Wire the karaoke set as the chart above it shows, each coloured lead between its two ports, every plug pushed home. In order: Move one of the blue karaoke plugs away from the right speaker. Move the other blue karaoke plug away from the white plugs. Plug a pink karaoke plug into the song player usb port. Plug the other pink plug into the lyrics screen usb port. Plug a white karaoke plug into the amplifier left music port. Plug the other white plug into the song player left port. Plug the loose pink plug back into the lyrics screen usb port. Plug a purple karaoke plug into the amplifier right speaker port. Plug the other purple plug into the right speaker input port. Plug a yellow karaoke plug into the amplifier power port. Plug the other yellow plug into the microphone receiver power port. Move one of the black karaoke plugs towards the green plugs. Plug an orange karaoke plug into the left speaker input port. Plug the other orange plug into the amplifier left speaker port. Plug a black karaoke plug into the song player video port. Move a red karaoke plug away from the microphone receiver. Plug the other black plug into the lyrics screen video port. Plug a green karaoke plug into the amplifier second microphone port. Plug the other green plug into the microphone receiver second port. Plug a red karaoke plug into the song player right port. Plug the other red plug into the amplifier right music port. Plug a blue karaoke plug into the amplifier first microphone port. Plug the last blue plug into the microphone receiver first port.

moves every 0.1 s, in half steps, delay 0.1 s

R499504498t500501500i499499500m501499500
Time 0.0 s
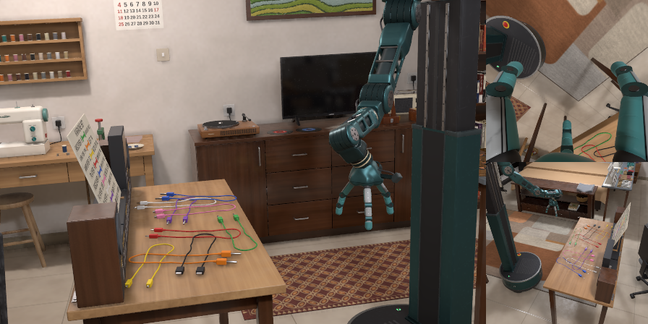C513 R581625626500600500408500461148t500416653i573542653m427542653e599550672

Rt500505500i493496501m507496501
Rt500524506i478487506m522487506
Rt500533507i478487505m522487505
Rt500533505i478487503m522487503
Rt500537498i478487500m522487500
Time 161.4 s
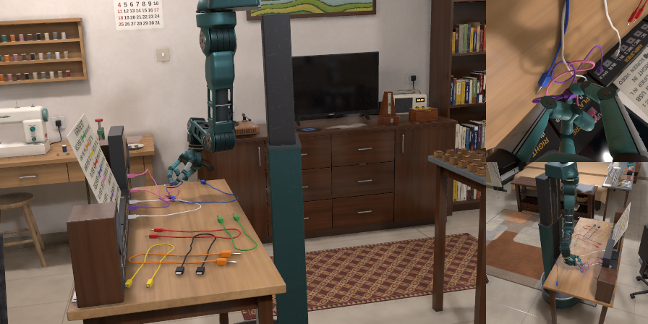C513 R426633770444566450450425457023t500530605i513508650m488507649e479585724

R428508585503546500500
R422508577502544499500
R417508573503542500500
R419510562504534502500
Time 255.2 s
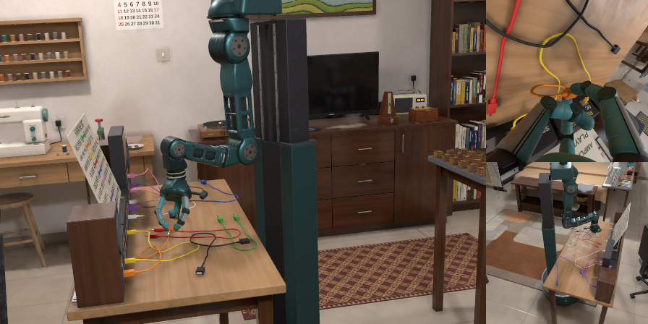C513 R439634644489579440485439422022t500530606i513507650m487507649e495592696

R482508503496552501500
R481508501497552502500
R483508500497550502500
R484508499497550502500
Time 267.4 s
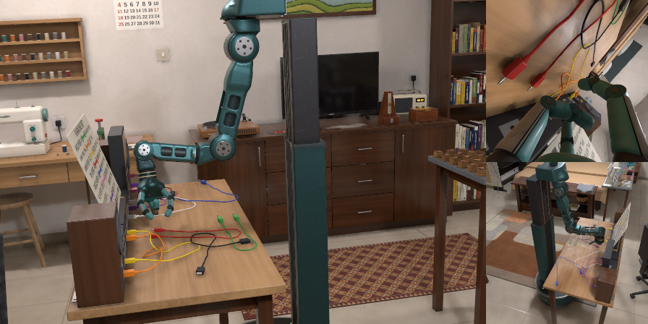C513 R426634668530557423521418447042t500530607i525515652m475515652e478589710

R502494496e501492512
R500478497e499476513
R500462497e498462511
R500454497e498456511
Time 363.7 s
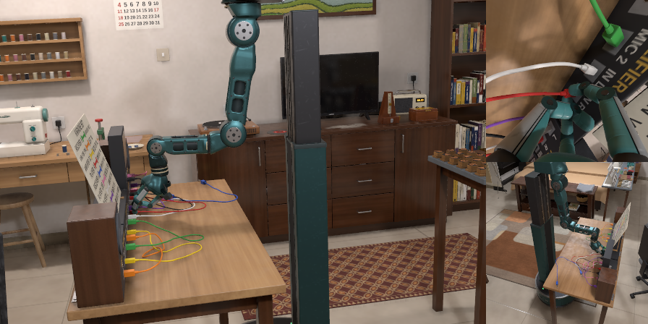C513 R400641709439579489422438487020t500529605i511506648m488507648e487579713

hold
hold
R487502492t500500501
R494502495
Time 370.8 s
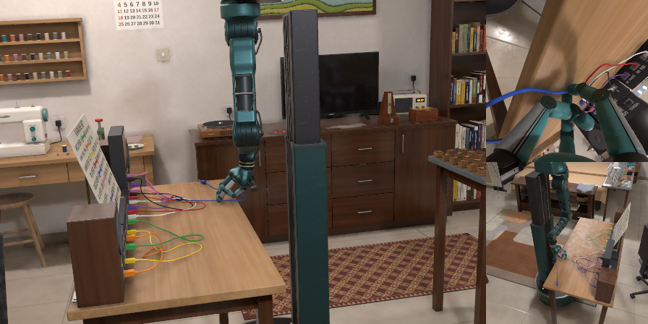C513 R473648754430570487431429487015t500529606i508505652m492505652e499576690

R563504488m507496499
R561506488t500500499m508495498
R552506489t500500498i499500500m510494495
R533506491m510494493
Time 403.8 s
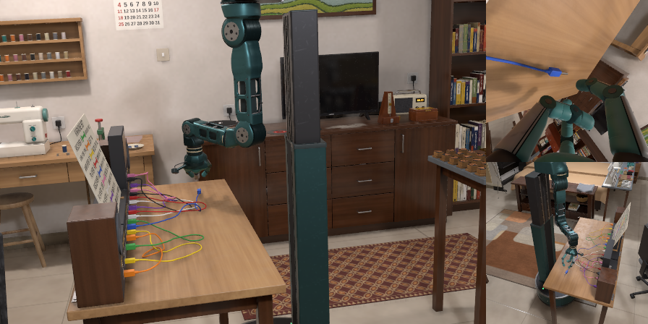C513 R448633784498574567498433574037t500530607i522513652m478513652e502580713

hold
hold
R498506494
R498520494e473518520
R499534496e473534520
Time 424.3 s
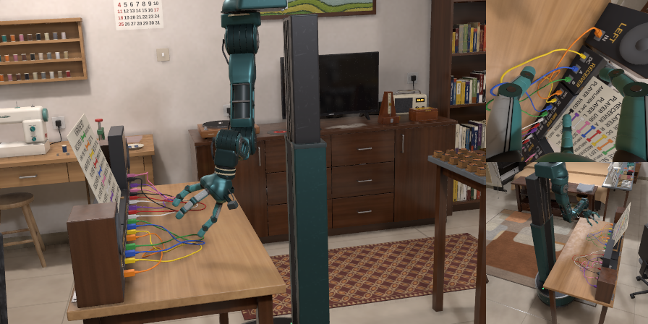C513 R454618623425564485437423487118t500428657i556533652m444532652e495582687

hold
Rt500499500
Rt500502500
hold
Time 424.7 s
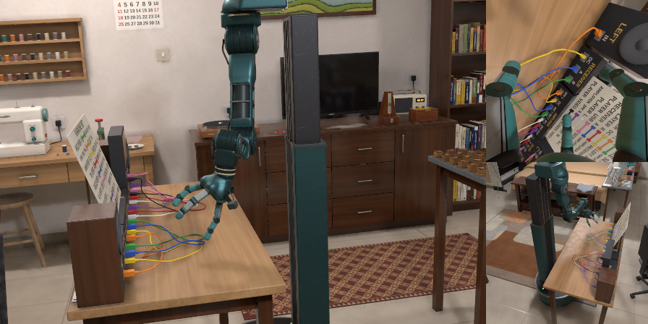C513 R454618623425564485437423487128t500413652i556533652m444532652e495582687

Rt500502500
hold
hold
hold
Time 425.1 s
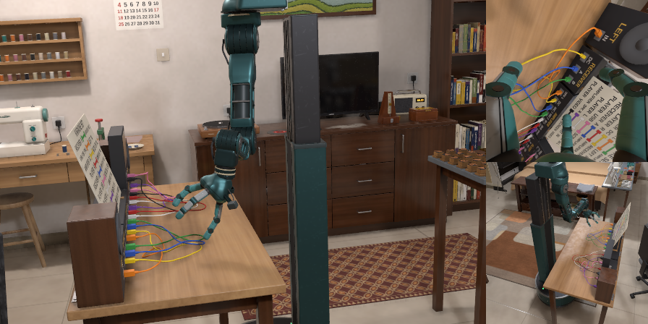C513 R454618623425564485437423487126t500415652i556533652m444532652e495582687

hold
hold
hold
hold
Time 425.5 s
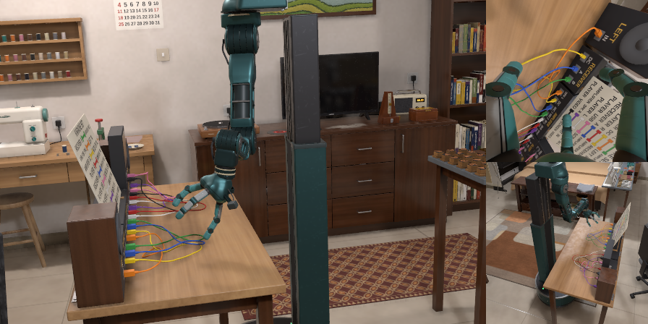C513 R454618623425564485437423487126t500415652i556533652m444532652e495582687

done
